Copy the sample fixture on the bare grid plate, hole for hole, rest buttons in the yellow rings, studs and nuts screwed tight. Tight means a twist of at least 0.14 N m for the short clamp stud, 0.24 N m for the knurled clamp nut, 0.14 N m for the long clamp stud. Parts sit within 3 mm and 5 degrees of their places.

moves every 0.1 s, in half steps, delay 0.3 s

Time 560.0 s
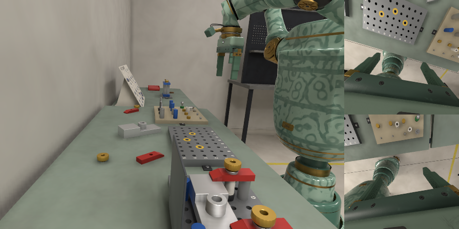C515 R565504520499600500481500598110e623426557 L547516441499600500481500598110e572461373

hold
R483506497500488500500e473514517 L501486488
R456516492500468500460e430538540 L503466470500502500500
R422530486500446500460e386566554 L504462443
R397540482500428500460e365572537 L506478415500502500500
R382550478500416500463 L509492387
R379552477501414502500 L511498369499504498500
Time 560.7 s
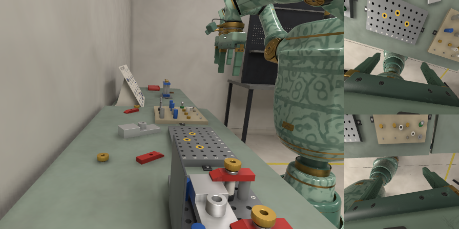C515 R559506519500600500466500594092e617430560 L548511437499600500482500598110e574460371

R381554477499412503500 L514500361499504498500
R382556478499410503500 L516500360499504498500e565530394
R382560478499410503500 L514502361499504498500e571534402
R381564477499410503500 L511502360499504498500
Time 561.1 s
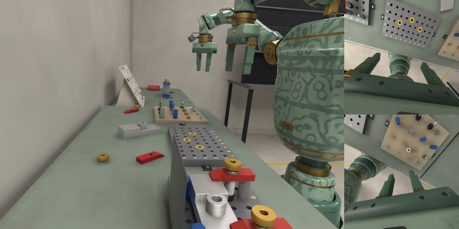C515 R535516514501600500419500559040e589442563 L549510413499600500484500599110e581460352

R387568476499412503500 L512500362
R393572475499412503500 L513502363499504498500
R407574477499418503500 L512504375
R422574479499426503500 L510510389497502499500
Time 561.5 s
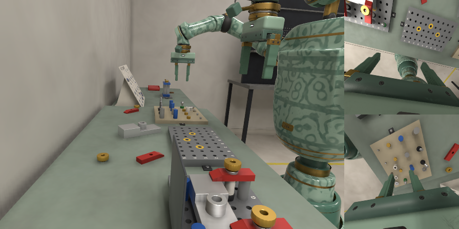C515 R510529509501600500400501498040e568454553 L552510384499600501487499599110e597466331

R447566485499442503500 L509520416497502499500
R473554490499458503500 L507530448
R489534496500472504500 L504526476
R496514497 L503514492
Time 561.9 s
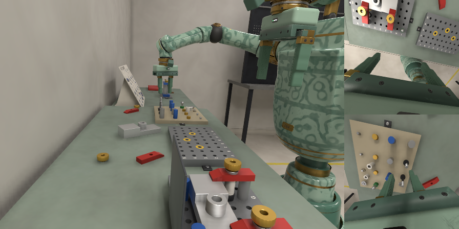C515 R492544504502600500416501446040e553469540 L554511360499600501489499599110e612471320

hold
R502500499500500500500
hold
hold
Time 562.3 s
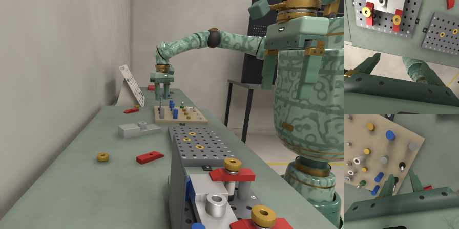C515 R490550504500600500426500433040e551475538 L555516355500600500489500599110e615475318

R501514497499500503500
R502536495498500505500e497502495
R502556495497500504500e495502485
R501554497497500504500e493500481
R501534502e494502487
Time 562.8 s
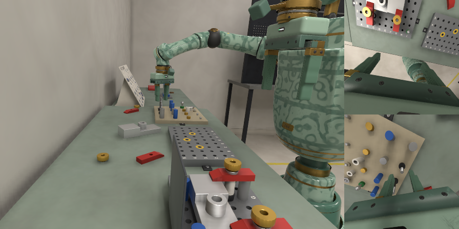C515 R490553503499600499426499433040e550475538 L555516355500600500489500599110e615475318

R501508502
hold
hold
hold
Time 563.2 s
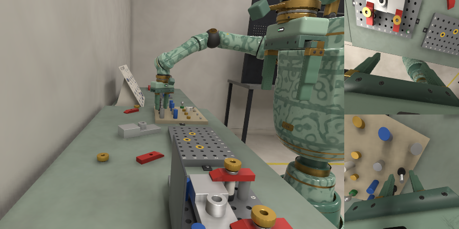C515 R489562503498600498426497433040e549476534 L555516355500600500489500599110e615475318

hold
R500496500500492500500
R500480500500458500500
R500464500503422501500
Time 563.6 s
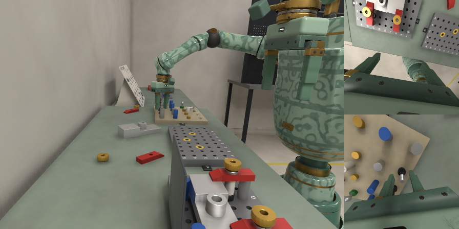C515 R490562503497600498426497433040e549475534 L555516355500600500489500599110e615475318

R499454498503402501500
R499454498503398501500
R499460498502404499500
R499468498502416499500
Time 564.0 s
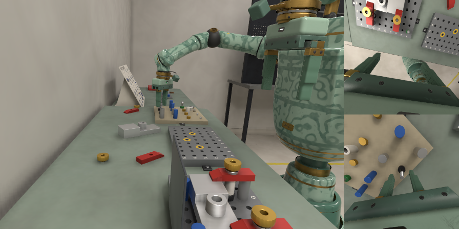C515 R490557503497600498456497410040e550475536 L555516355500600500489500599110e615475318

R500482500502448499500
hold
R500498500500498500500
hold
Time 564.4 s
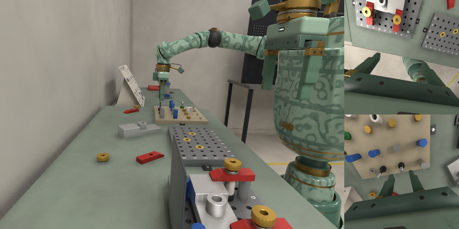C515 R489549502498600498519499402040e551474538 L555516355500600500489500599110e615475318

R503504501
R504526500499500498500
R506552499
R504564498e489500472
R503544501e491494476
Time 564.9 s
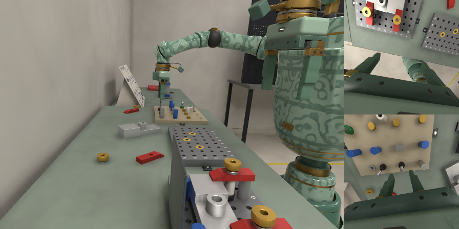C515 R489549502498600498523499403040e551475539 L555516355500600500489500599110e615475318

hold
R503498501
hold
hold
